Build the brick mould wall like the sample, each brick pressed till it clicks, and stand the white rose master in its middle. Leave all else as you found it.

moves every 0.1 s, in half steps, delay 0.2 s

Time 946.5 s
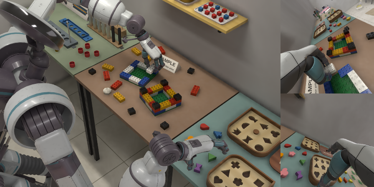C543 R566775455534593513587463533119t521486652i530630654m506630655e465825410 L518803624501599510419495558026t522465653i529419654m506419654e397706668

L502518499503500500500
hold
hold
hold
L495506504495502494500
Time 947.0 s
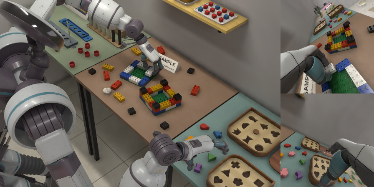C543 R566775455534593513587463533119t521486652i530630654m506630655e465825410 L518807625500599511418494557026t522465653i529419654m506419654e397708668

L492512506491504489500
L490516507493504490500
L497512502
L499508498498500501500
L501504494497500502500
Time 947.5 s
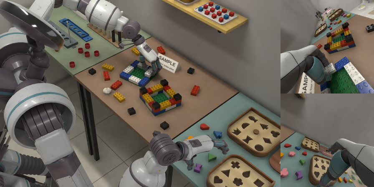C543 R566775455534593513587463533119t521486652i530630654m506630655e465825410 L517810626507600507420501559026t522465653i529419654m506419654e393713670

L502506499492500506500
L501508504488500507500
L501512504489500506500
L501512504495500504500
L501510502
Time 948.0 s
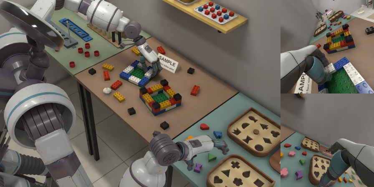C543 R566775455534593513587463533119t521486652i530630654m506630655e465825409 L517811626502600500419502559026t522465653i529419654m506419654e394716670

hold
hold
hold
L502502499
L503504498
L502506496501500502500
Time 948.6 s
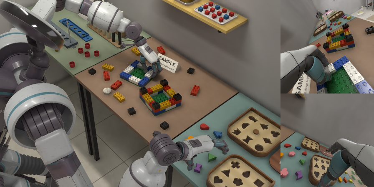C543 R566775455534593513587463533119t521486652i530630654m506630655e465825410 L517813626501600499419501559026t522465653i529419654m506419654e394718670

L499506498
L502504499
L502504499
L502510499
L500518500e504502499
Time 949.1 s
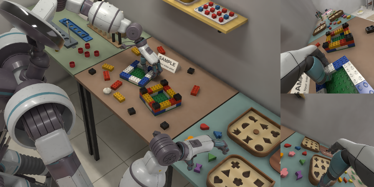C543 R566775455534593513587463533119t521486652i530630654m506630655e465825410 L517814625500600500419500559026t522465653i529419654m506419654e395718669

L498528501e509506498
L498538501e507516500
L498538501t502473491e507516500
Le503514500
L498538501
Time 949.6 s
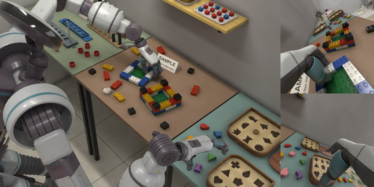C543 R565775454534593513587463533119t521486652i530630654m506630655e465825410 L517815625501600500419501559026t522465653i529420654m506419654e396718669

hold
L498536501t502479494i500513496m500506498
L498522501t500493498i500504499m500502499
L498506501t500501500i500499500m500499500
L498502501
L498500501i500499500m500499500
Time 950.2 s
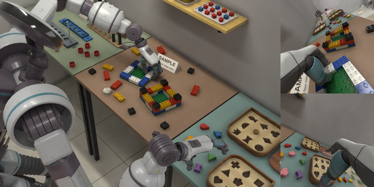C543 R566775455534593513587463533119t521486652i530630654m506630655e465825409 L518815625500600501419500559027t522467652i529420654m506419653e396718669

L498496501t500501500i500499500m500499500
L500490500i500499500m500498500e502492499
L502478496498498501500t500501500i500499500e502484499
L502468493498496501500t500499501m500500501e503478498
L501476494500496503500t500501501i500503501m500504501
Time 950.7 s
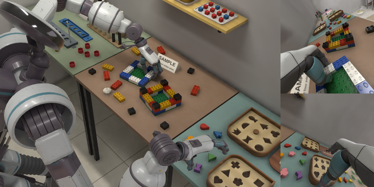C543 R566775455534593513587463533119t521486652i530630654m506630655e465825410 L518813625500600500419500559032t522469653i529417654m506417654e396716669

L503480498501498502500i500507501m500508501
Li500511500m500510500
Lt500491499i500503499m500501499
Lt501479496i500508497m500503498
Lt500497500i501502500m500503500
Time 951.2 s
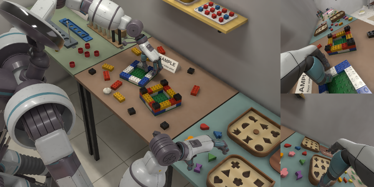C543 R566775455534593513587463533119t521486652i530630654m506630655e465825409 L518809624499600500418499557024t522469654i529425655m506425655e396713669

Lt499500501m500503501
L500502500t499502502m500502501
L500508500
L500518500t500496499i499502499m500501499
L500526500t501487496i499508497m500505498
